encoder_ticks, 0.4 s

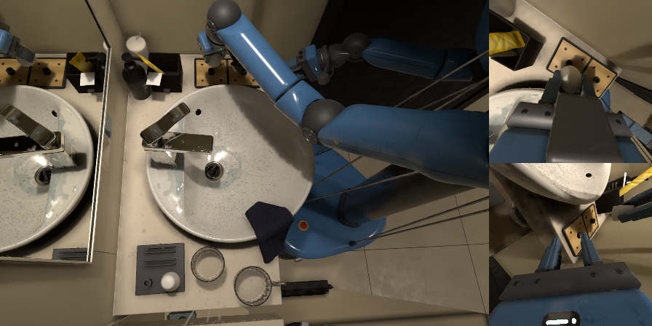R joints 1 -35 118 28 -34 65, 386 -160 78, 77 26 -59, 60 2 80, 38. L joints -31 33 68 6 -85 -18, 592 -123 130, 19 -24 -95, -76 -65 1, 39. Torso joints 757. Camera 402 435 909, 2 -32 -95, -96 -28 8
2055,1650,3396,2368,1659,2783,38,1691,2426,2823,2115,1086,1843,39,757

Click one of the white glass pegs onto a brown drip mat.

2055,1650,3396,2370,1658,2781,38,1686,2473,2689,2120,1171,1819,26,757
